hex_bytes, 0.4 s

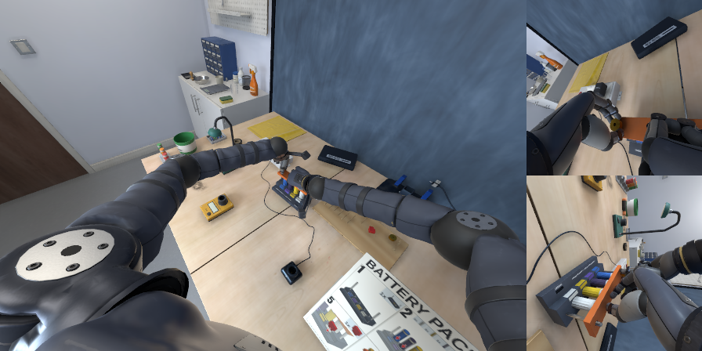R 158 572 514, 39 74 55, -81 0 58, 1, tips 14 35 125, 16 59 125, 6 44 74, -10 40 66, -21 39 59. L 90 571 598, 0 100 0, -28 0 -96, 16, tips 17 -31 124, 24 -62 125, 6 -63 125, -10 -41 61, -21 -39 56. Base. Head 29 46. Camera 686, 0 71 70, 100 0 0

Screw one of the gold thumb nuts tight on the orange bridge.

800800800800800800F8E8008008008017F78008008008008008008008008008007F980680080C7EEB7BFFF7F77D17D87F38307EA7F681F7ED8027F67CE7F77F27D3800800800800800
